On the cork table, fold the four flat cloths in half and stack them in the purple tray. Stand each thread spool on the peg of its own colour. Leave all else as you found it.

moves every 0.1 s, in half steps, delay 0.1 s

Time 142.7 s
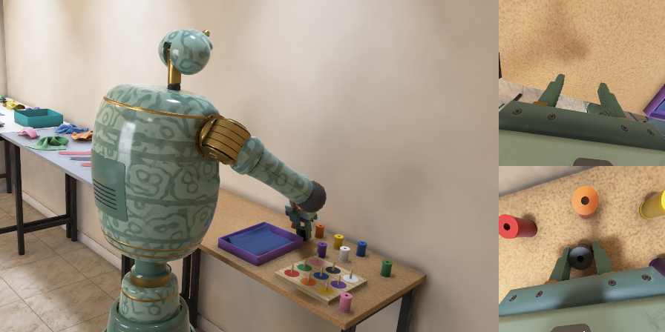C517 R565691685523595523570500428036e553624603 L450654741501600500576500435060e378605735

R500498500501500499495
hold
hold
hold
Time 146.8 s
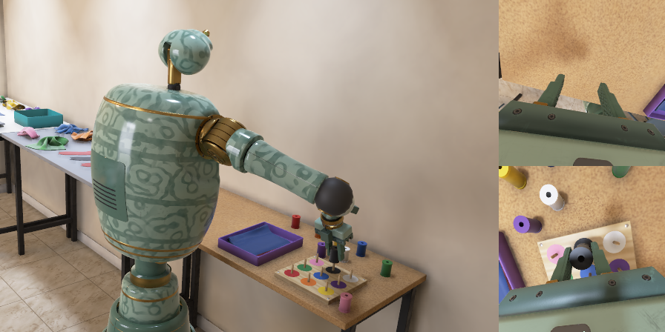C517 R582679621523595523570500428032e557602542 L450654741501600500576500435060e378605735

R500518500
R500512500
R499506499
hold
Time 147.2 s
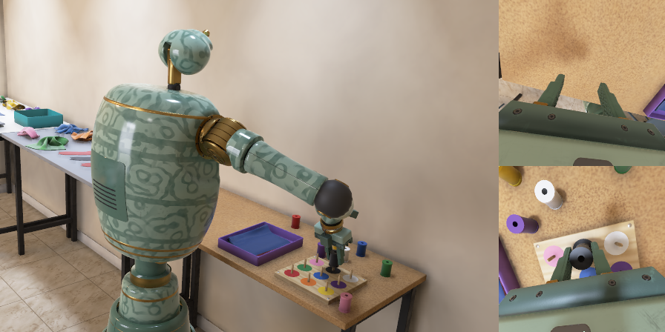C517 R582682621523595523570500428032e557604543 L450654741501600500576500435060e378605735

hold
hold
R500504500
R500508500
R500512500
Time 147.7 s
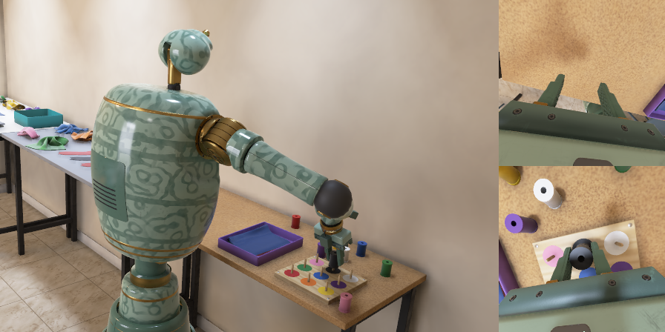C517 R582683621523595523570500428032e557604543 L450654741501600500576500435060e378605735

R500512500
R500512500
R500510500500500500515
R499506499
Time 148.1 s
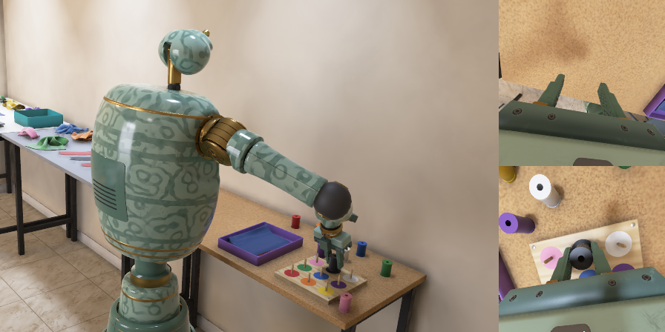C517 R582686621523595523570500428033e557605544 L450654741501600500576500435060e378605735

hold
hold
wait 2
R500492500
R500484500
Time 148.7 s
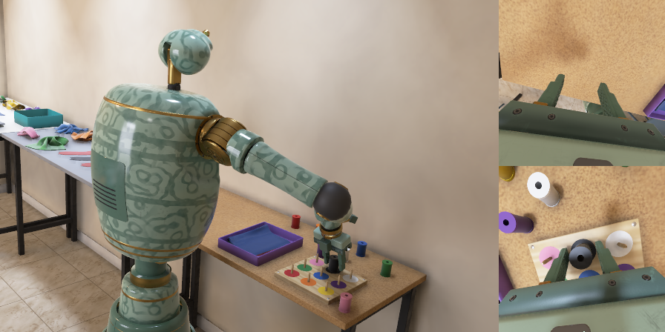C517 R582686621523595523570500428047e557606544 L450654741501600500576500435060e378605735

R500472500
R501462501
R506450513
R511446527500500500508
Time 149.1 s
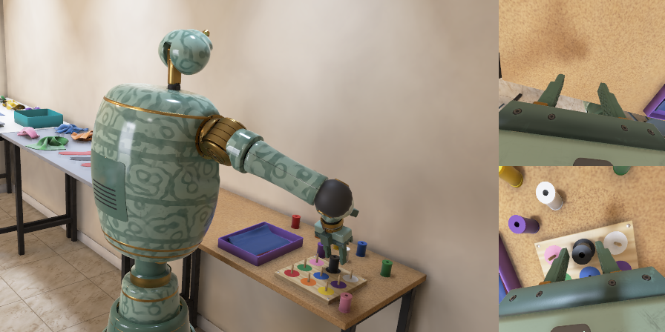C517 R582680621523595523570500428047e557603543 L450654741501600500576500435060e378605735

R520458546
R528474561
R532492571
R530506572e518524570
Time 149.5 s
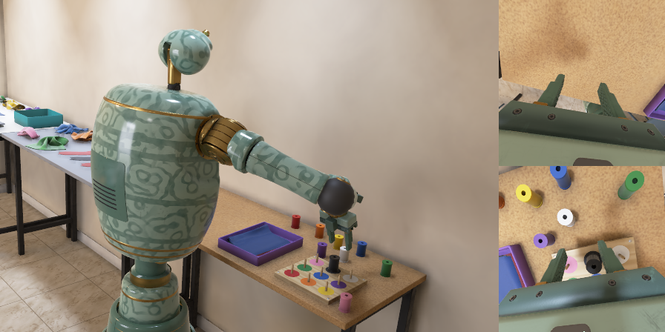C517 R586673630523595523570500428055e560604549 L450654741501600500576500435060e378605735

R528520561
R526532547
R521550532
R516564518
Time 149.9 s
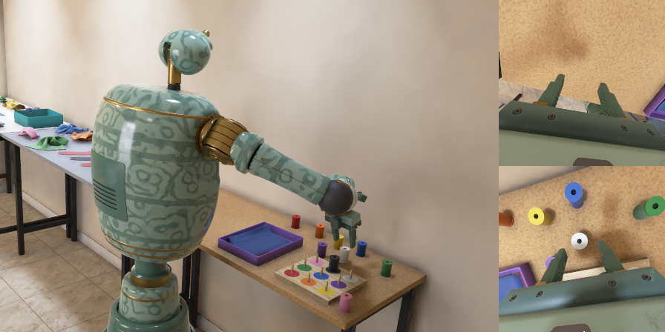C517 R593676643523595523570501428055e562610563 L450654741501600500576500435060e378605735

R511560512
R510548508
R507530505
R504518502
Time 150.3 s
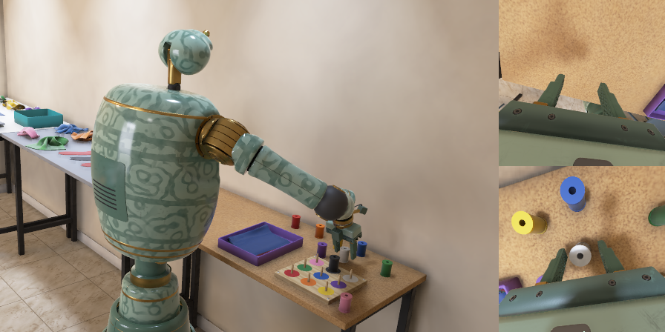C517 R596688647523595523570501428055e561616569 L450654741501600500576500435060e378605735

R500508500
hold
R500500500
hold
R500498500499500499495
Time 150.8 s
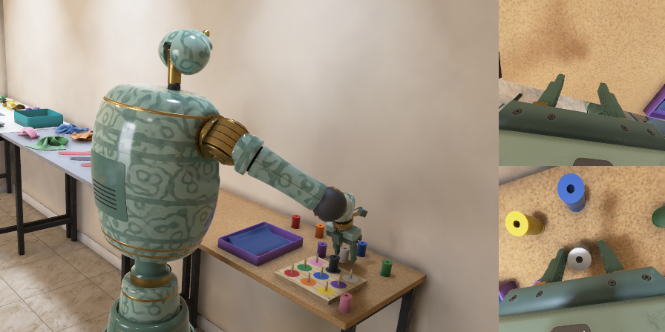C517 R596691647523595523570500428055e560617570 L450654741501600500576500435060e378605735

R497498500
R494498503500500500496
hold
hold
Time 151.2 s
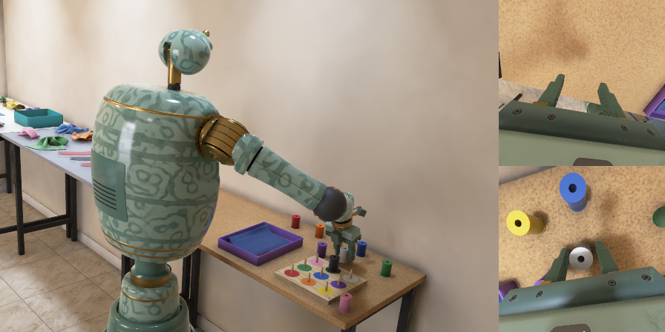C517 R596691647523595523570500428046e560617570 L450654741501600500576500435060e378605735

R500500500500500500495
hold
R500500500500500500495
hold
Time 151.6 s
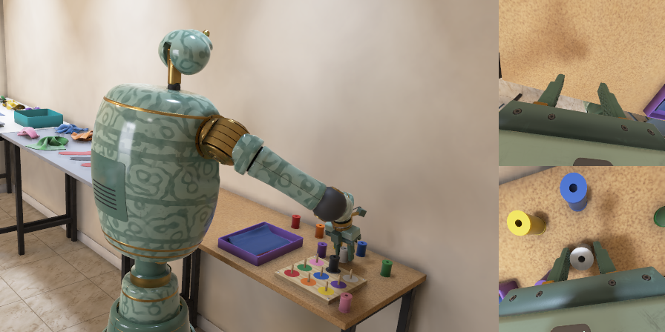C517 R596691647523595522570500428036e560617570 L450654741501600500576500435060e378605735

R499498499500500500495
hold
R499498499500500500495
hold
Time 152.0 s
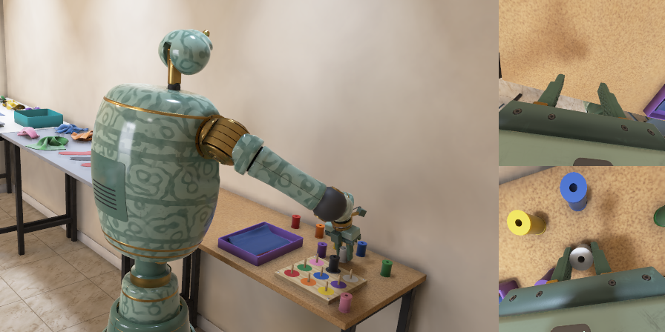C517 R596691647523595522570500428032e560617570 L450654741501600500576500435060e378605735

R500500500
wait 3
R500492500
R500484500
R500470497
R499460496
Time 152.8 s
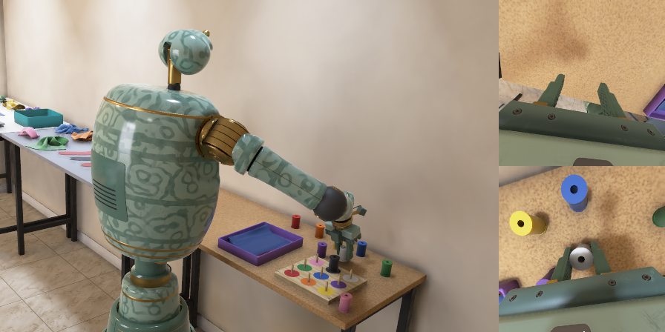C517 R596689648523595522570500428032e561616570 L450654741501600500576500435060e378605735

R499444490
R501434480
R499440463
R497454449
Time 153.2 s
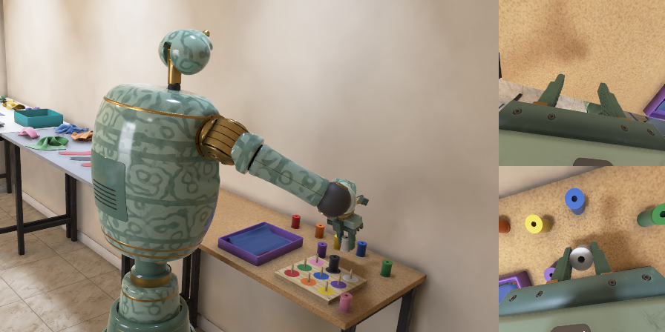C517 R596679645524595522570500428032e562611566 L450654741501600500576500435060e378605735

R496470433
R497484422
R497496419
R496502420
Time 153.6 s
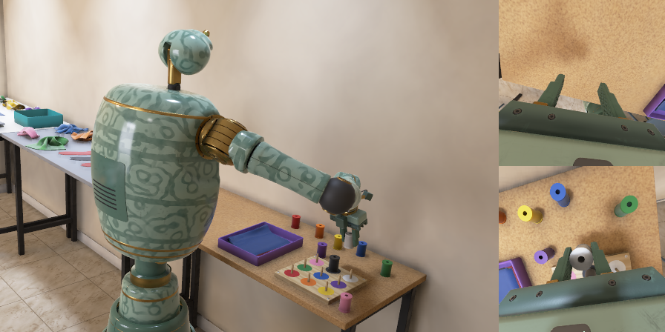C517 R595671632524595523570500428032e561605553 L450654741501600500576499435060e378605735

R497508425
R498510432
R499516442
R498520456
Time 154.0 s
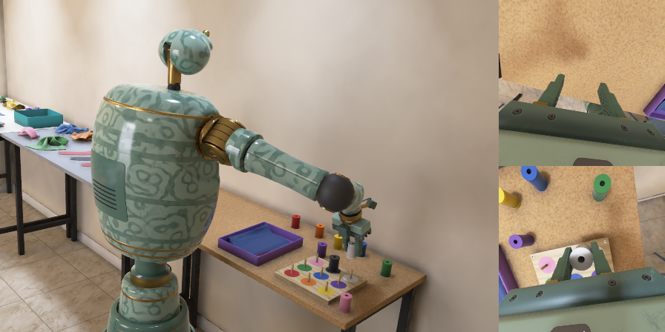C517 R594673616523595523570500428032e557598540 L450654741501600500576500435060e378605735

R499516472
R500510482
hold
hold
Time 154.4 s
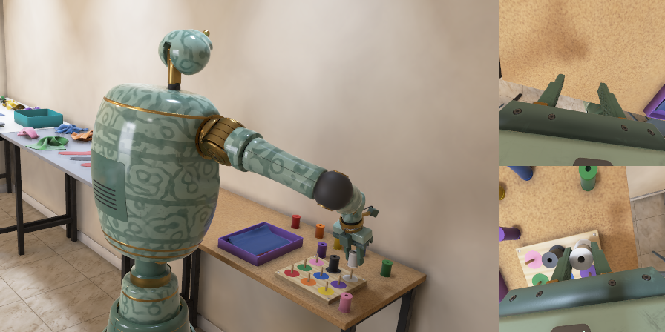C517 R594676609523595523570500428032e555596536 L450654741501600500576500435060e378605735

hold
R499500501
hold
R497504500
R497510500
R499512501
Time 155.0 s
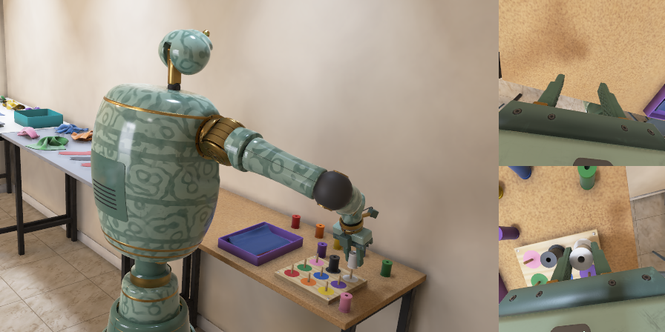C517 R594677609523595522570500428032e555596536 L450654741501600500576500435060e378605735

R499510501
R500512500
R499518499
R499522499
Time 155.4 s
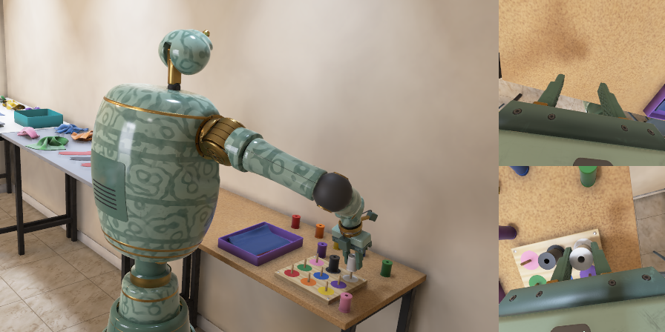C517 R594679609523595522570500428032e555598537 L450654741501600500576500435060e378605735

R500522500
R499522501
R500520500
R499514499
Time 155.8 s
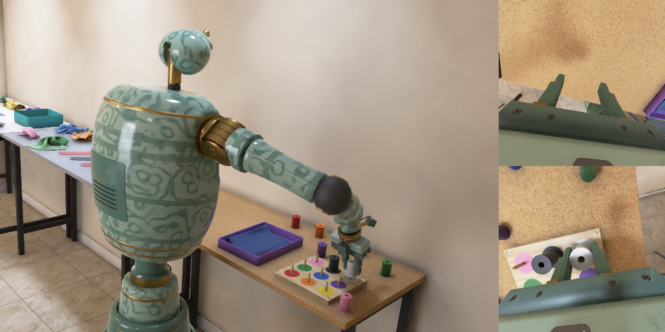C517 R594684609523595522570500428032e555600538 L450654741501600500576500435060e378605735

R499510499
hold
hold
R500500500500500500515
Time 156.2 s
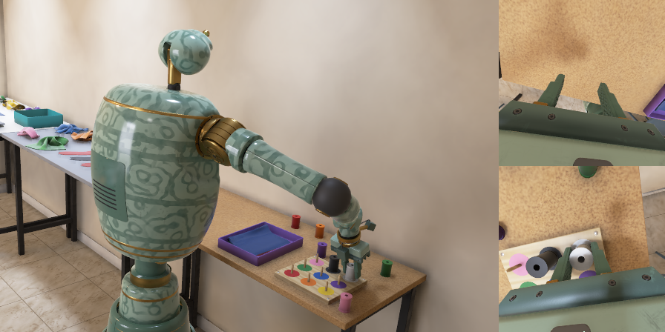C517 R594687609524595523570500428032e555601539 L450654741501600500576500435060e378605735

hold
hold
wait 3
R500496500
R500492500
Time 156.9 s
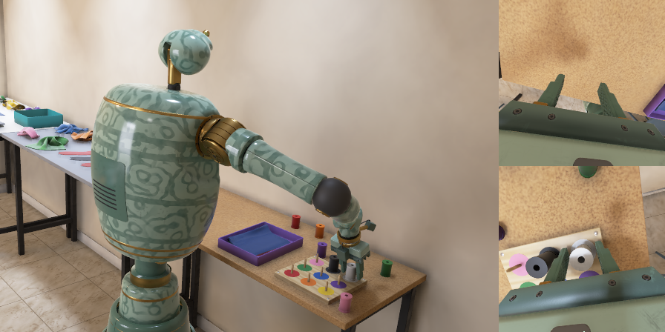C517 R594687609523595522570500428047e555601539 L450654741501600500576500435060e378605735

R500484500
R500478500
R500472500
R500466497
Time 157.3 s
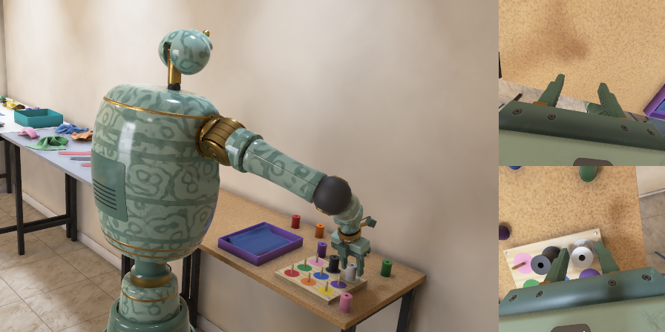C517 R594684609524595523570500428047e555600538 L450654741501600500576500435060e378605735

R496458490
R491456481500500500504
R489466467
R484478455
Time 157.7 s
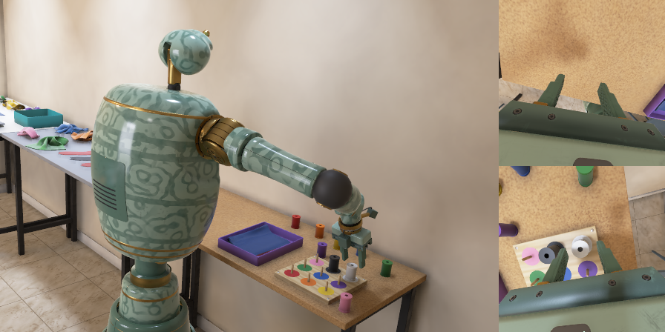C517 R593675607524594523570500428051e554595535 L450654741501600500576500435060e378605735

R480488445500500500503
R478492439500500500505
R476496435
R475498431
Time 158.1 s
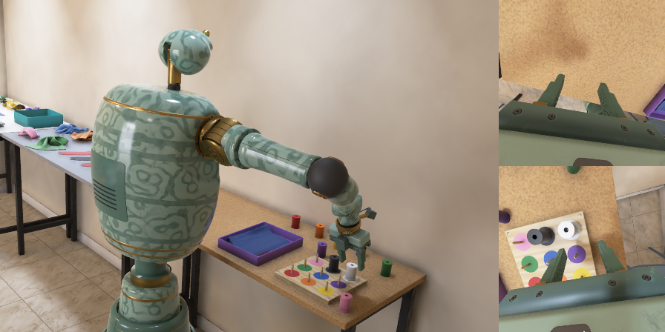C517 R588672595524594522569499428056e550586527 L450654741501600500576500435060e378605735

R475498431
R475500431e469458474
R474502426e466460474
R473504425500500503500
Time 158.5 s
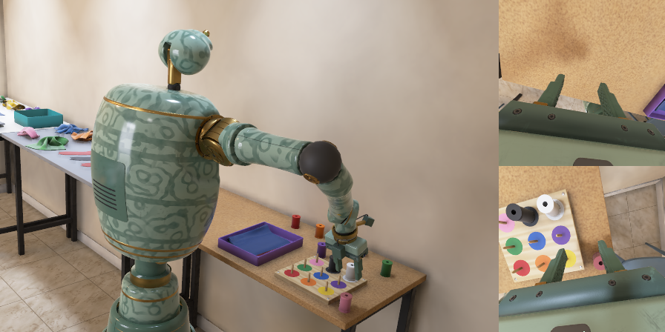C517 R583672580524594522569499428056e543575521 L450654741501600500576500435060e378605735

R474508429
R479514444
R490522468
R499530490
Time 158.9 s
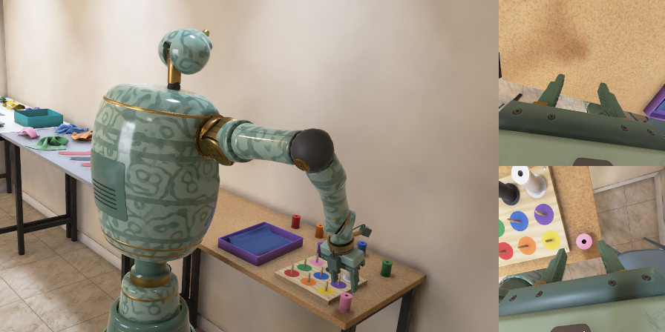C517 R578675567523595522569500428056e538568518 L450654741501600500576500435060e378605735

R505542506
R512550511
R512546513
R509536510
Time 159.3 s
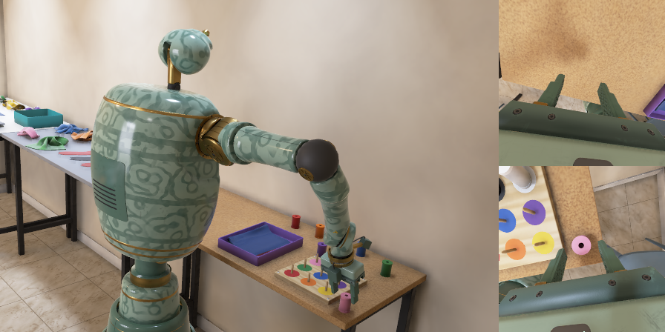C517 R580684568523595522569500428056e541574519 L450654741501600500576500435060e378605735

R507526507
R504520504
R503514503
R501510501
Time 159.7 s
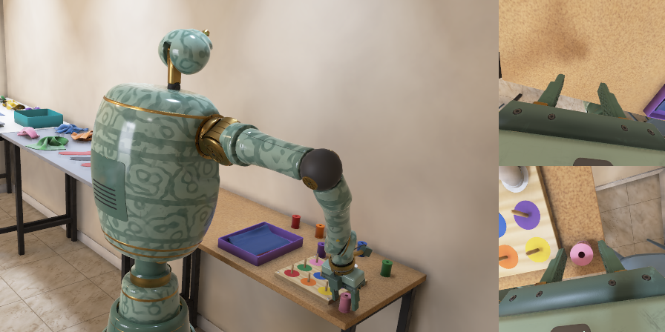C517 R582689569523595522569500428056e544580522 L450654741501600500576500435060e378605735

hold
hold
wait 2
R503498500501498499495
R506498503
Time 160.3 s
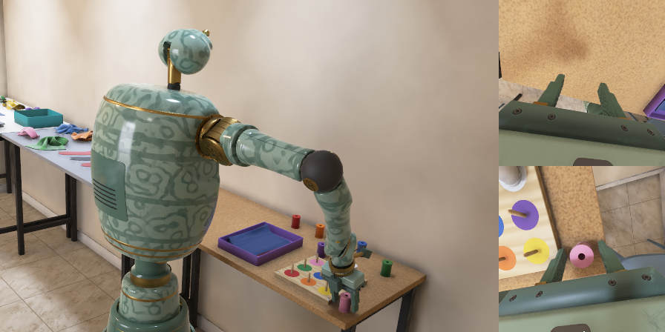C517 R582690570523595522569500428056e545581522 L450654741501600500576500435060e378605735

R504500502500500500500
hold
hold
hold
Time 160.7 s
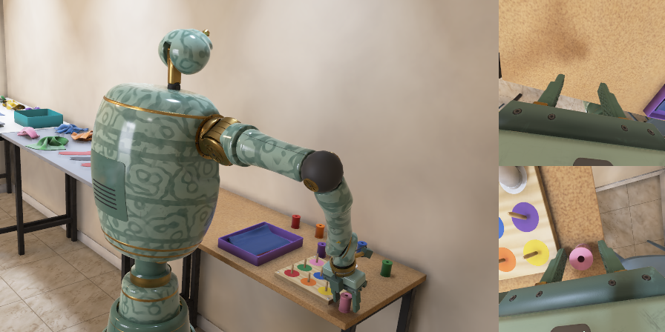C517 R583690570523595523570500428056e545581522 L450654741501600500576500435060e378605735

R500498500500500500495
hold
R500498500500500500495
R499500499
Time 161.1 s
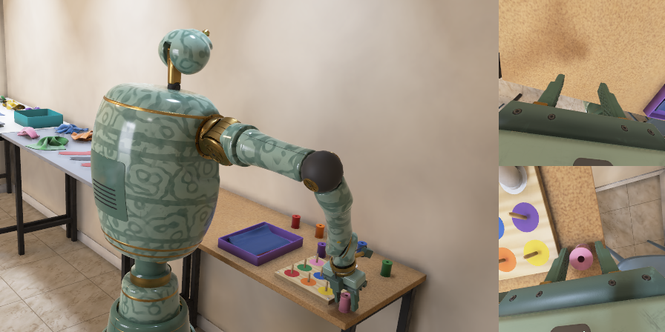C517 R583690570523595523570500428046e545581522 L450654741501600500576500435060e378605735

R499500499500500500495
hold
R500500500500500500495
hold
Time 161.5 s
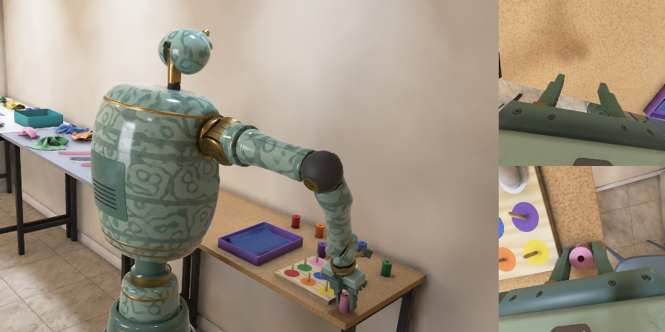C517 R583690570523595523570500428036e545581522 L450654741501600500576500435060e378605735

R500498500500500500495
hold
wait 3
R500496500
R500490500
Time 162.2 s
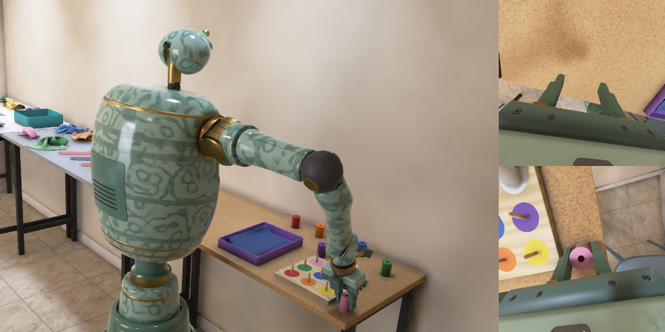C517 R583690570523595523570500428032e545581522 L450654741501600500576500435060e378605735

R499480499
R499470499
R499458501
R500450506
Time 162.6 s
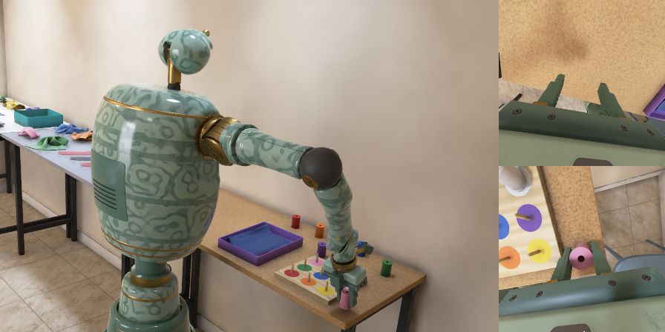C517 R583686570523595523570500428032e544578521 L450654741501600500576500435060e378605735

R496442517
R493440531
R490448552
R488462567
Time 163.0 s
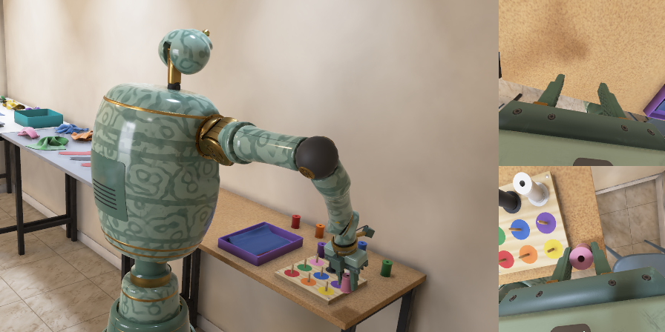C517 R582675573523595523570500428032e541572519 L450654741501600500576500435060e378605735

R485480578
R484494581
R484500584
R484500584501500499500
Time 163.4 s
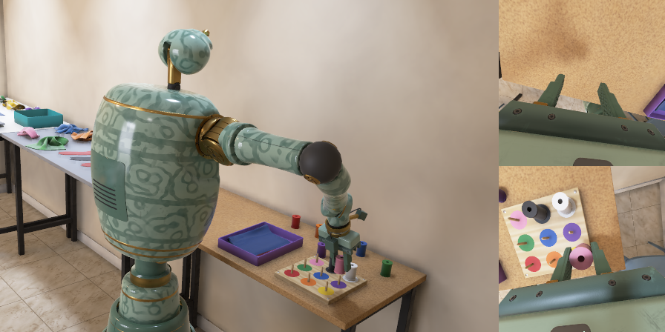C517 R579670589523595522570500428032e544577522 L450654741501600500576500435060e378605735

R484498584
R483500583
R483502583
R483502583
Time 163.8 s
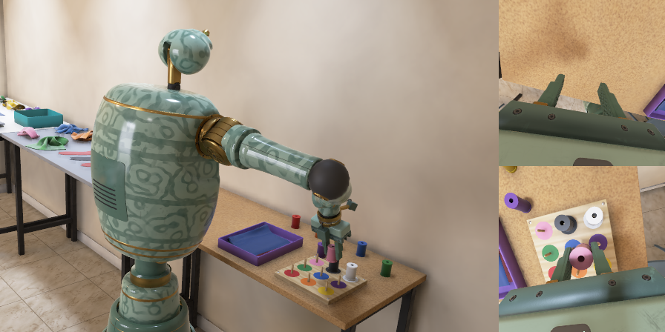C517 R575670607523595523570500428032e551589530 L450654741501600500576500435060e378605735

R483502577e528548555
R485504570e525540555
R487508557e519534551
R490514546
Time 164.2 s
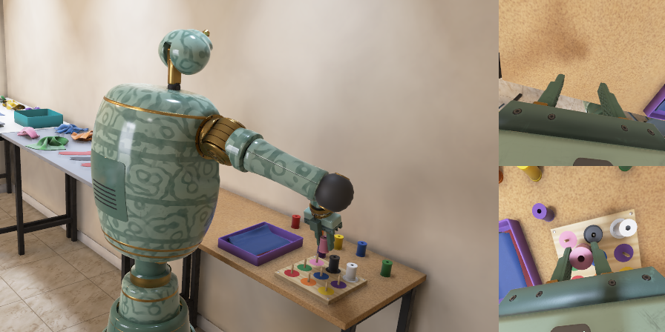C517 R572671623523595523570500429032e557600541 L450654741501600500576500435060e378605735

R492518536501500499500
R494522527
R495516518
R497510508
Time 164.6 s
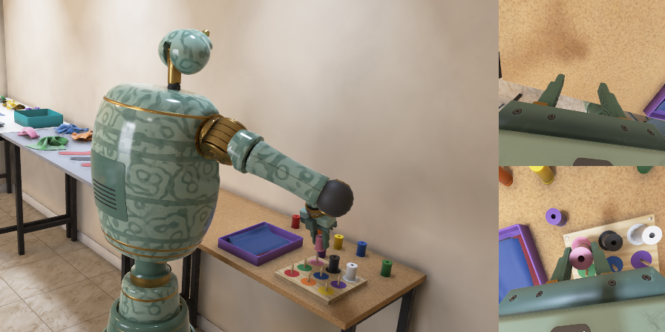C517 R571675631523594523570500428032e559606549 L450654741501600500576500435060e378605735

R497504503
hold
R500498500
hold
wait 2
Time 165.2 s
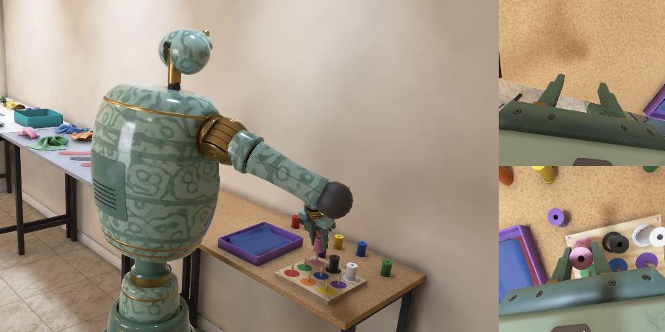C517 R571676633523594523570500428032e559607551 L450654741501600500576500435060e378605735

R500502500
R500506500
R499512499
R499516499
R499518499
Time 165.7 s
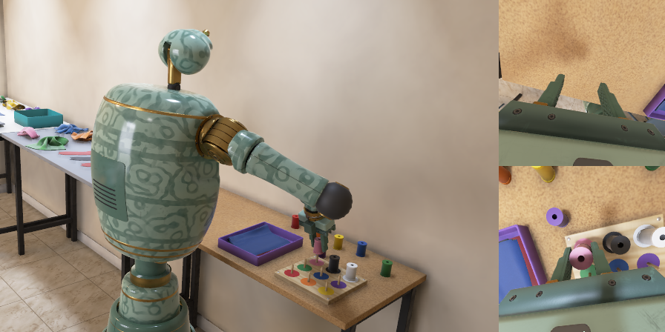C517 R571678633523594523570500428032e559608551 L450654741501600500576500435060e378605735

R500520500
R500522500
R500522500
R499520499
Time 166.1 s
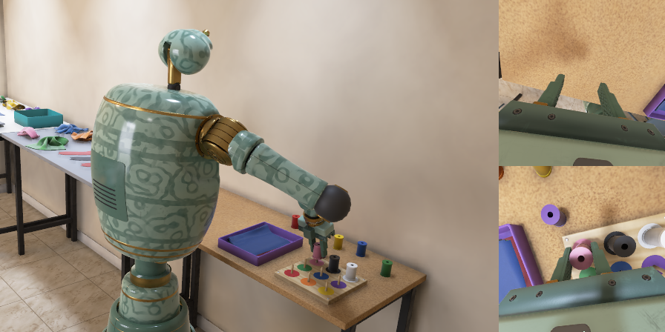C517 R571683633523594523570500428032e559610551 L450654741501600500576500435060e378605735

R497518500
R500512500
R500508500
hold
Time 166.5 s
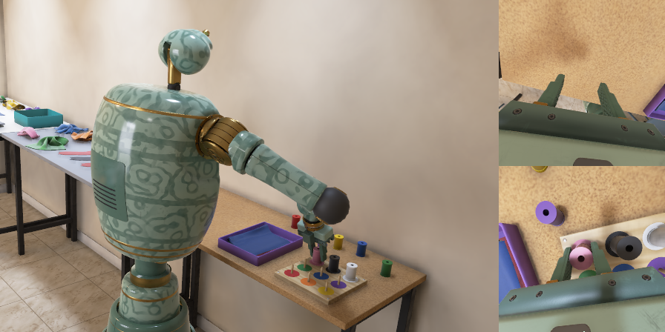C517 R571686633524594523570500428032e558611552 L450654741501600500576500435060e378605735

hold
hold
R499498499500500500515
hold
hold
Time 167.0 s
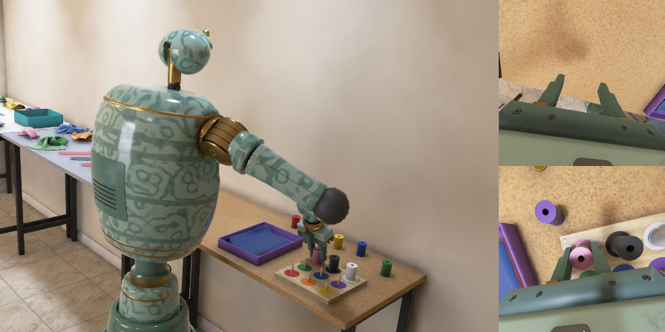C517 R571687633524594523570500428034e558612552 L450654741501600500576500435060e378605735

R500500500
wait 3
R500492500
R500484500
R500470500
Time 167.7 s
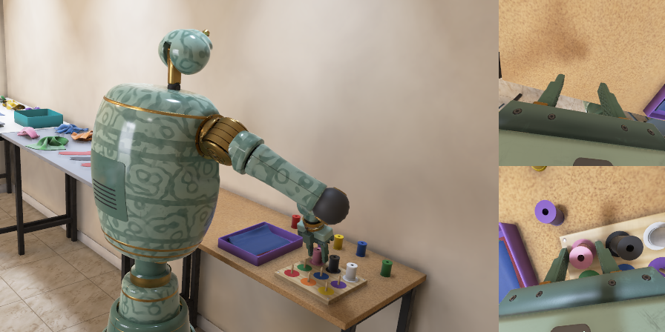C517 R571687633523594523570500428047e558612552 L450654741501600500576500435060e378605735

R501458501500502500503
R504448513
R506446530500500500507
R506460551
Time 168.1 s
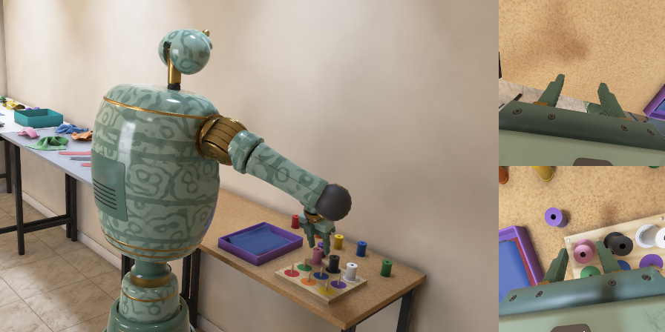C517 R571678634524594523569500428050e559609552 L450654741501600500576500435060e378605735

R509480564
R512508564
R513532553
R515552535
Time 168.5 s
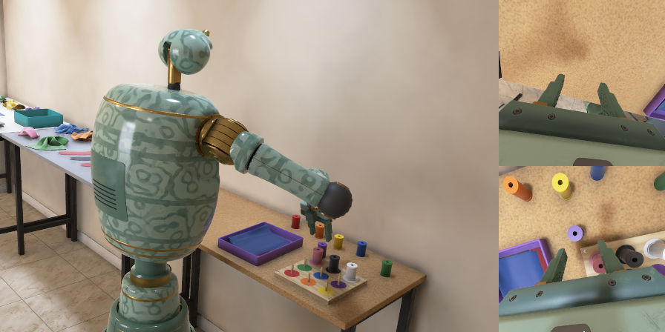C517 R573674646523595523570500428055e562611562 L450654741501600500576500435060e378605735

R516564521
R514560512
R510548508
R505534506e498510513
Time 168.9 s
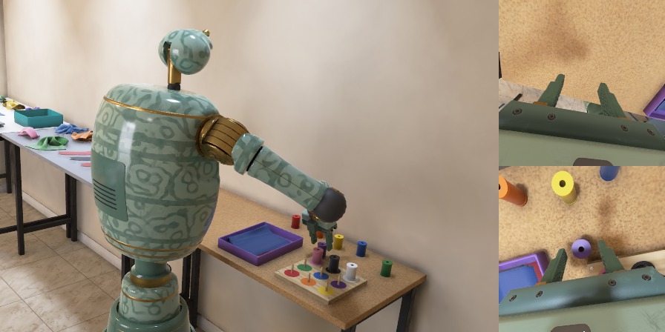C517 R576686652523595523570500428055e560618569 L450654741501600500576500435060e378605735

R503520503
R501508501
hold
hold
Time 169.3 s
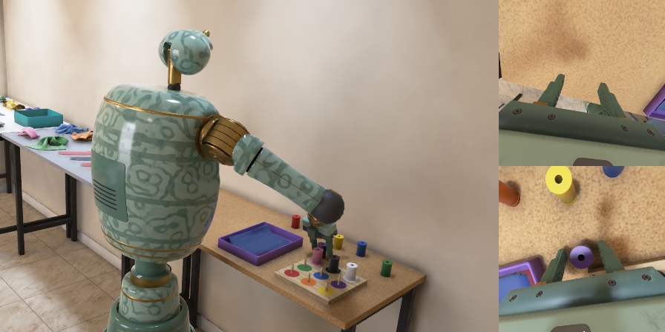C517 R577691653523594523570500428055e559619571 L450654741501600500576500435060e378605735

hold
R500500500500500500495
hold
R500498500500500500495
